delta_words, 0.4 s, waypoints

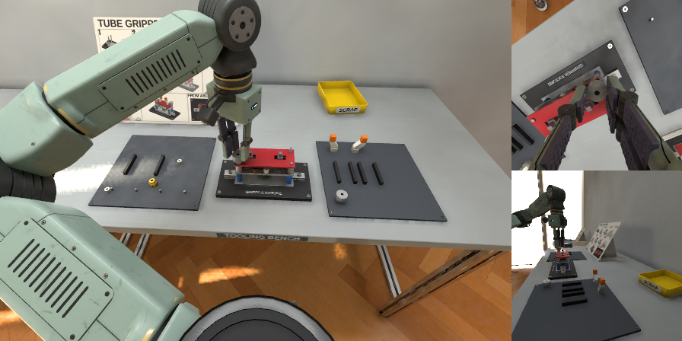R -38 347 383, -1 100 0, -84 0 55, 24. Base. Camera 1320, 0 73 68, 100 0 0

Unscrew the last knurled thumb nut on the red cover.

R right 0 ccw 29 close 10
